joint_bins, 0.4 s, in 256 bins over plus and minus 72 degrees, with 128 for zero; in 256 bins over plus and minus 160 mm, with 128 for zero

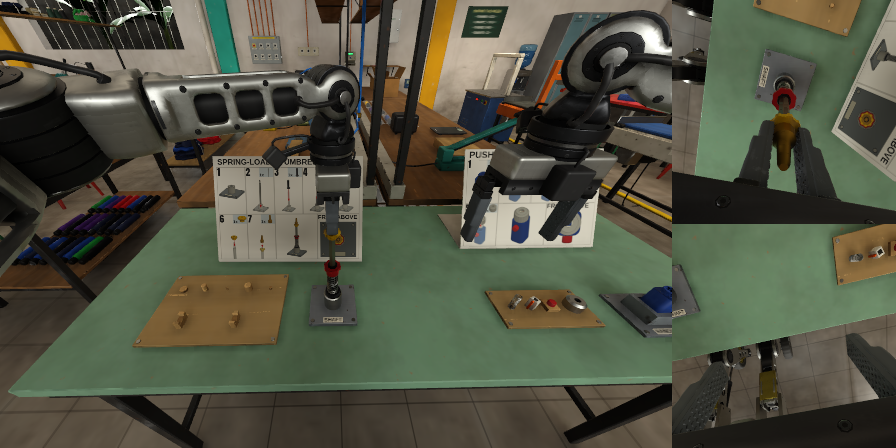R joints 115 60 -95 110 -72 101 -129, 393 -261 289, 0 0 -100, 0 -100 0, 110. L joints 106 10 -95 76 -74 91 158, 472 0 249, -1 0 -100, 100 5 -1, 20. Torso joints 394. Base. Camera 127 -2 502, 80 -1 -59, -2 -100 0

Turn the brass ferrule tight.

128 128 128 128 128 128 128 255 124 128 133 128 123 132 52 0 128 128 128 128
